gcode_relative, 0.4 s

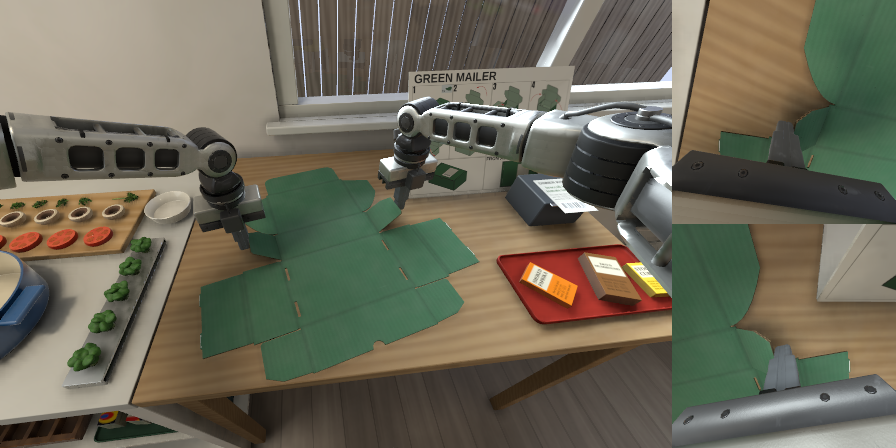R 580 -215 46, 0 0 -100, 22 -98 0, 0. L 501 137 46, 0 0 -100, 22 -98 0, 0. Base. Head -7 46. Camera 120 -9 473, 69 -8 -72, -12 -99 0

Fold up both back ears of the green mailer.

T1 G91 G1 X-10.5 Y47.2 Z21.0 A5.1 B1.2 C0.0 S0.2
T2 G91 G1 X10.5 Y-48.3 Z20.3 A-4.9 B-1.0 C0.1 S0.0
